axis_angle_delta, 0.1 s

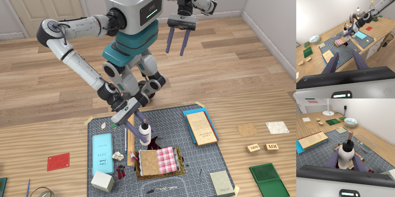R 497 -530 891, 82 -2 -57, -2 -100 0, 49. L 399 -178 1063, 23 -77 -60, -97 -25 -6, 57. Camera 722 -847 1672, -35 49 -80, 82 58 0

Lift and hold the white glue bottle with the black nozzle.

right position: -0.9 5.1 0.1; rotation: 0.43 0.11 0.89 0.4; gripper: 4.2
left position: 1.3 -4.7 -1.1; rotation: -0.69 0.39 0.61 1.7; gripper: 4.6
